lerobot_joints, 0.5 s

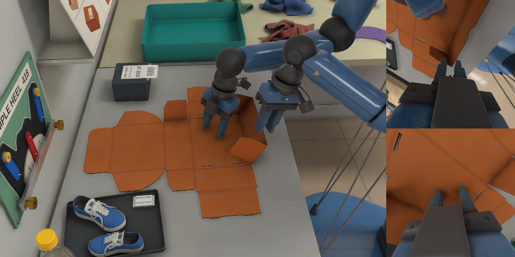R joints -22 16 78 -2 -84 -29, 544 -37 19, 19 4 -98, 76 -63 13, 43. L joints -31 -3 118 -10 -103 -44, 413 60 110, 27 4 -96, -91 -31 -27, 22. Torso joints 722. Base. Camera 555 896 826, 4 -76 -65, -100 -2 -3
{"right_j1.pos": -21.8, "right_j2.pos": 16.2, "right_j3.pos": 78.3, "right_j4.pos": -2.1, "right_j5.pos": -83.5, "right_j6.pos": -28.9, "right_grip.pos": 45, "left_j1.pos": -31.0, "left_j2.pos": -3.1, "left_j3.pos": 118.2, "left_j4.pos": -10.3, "left_j5.pos": -102.5, "left_j6.pos": -43.7, "left_grip.pos": 24, "t1.pos": 721.9, "forward.pos": 0.0, "left.pos": 0.0, "turn_left.pos": 0.0}

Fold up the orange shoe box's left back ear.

{"right_j1.pos": -22.0, "right_j2.pos": 15.9, "right_j3.pos": 76.1, "right_j4.pos": -3.0, "right_j5.pos": -81.1, "right_j6.pos": -28.7, "right_grip.pos": 46, "left_j1.pos": -21.2, "left_j2.pos": 4.1, "left_j3.pos": 111.4, "left_j4.pos": -7.1, "left_j5.pos": -105.1, "left_j6.pos": -30.5, "left_grip.pos": 24, "t1.pos": 720.9, "forward.pos": 0.0, "left.pos": 0.0, "turn_left.pos": 0.0}
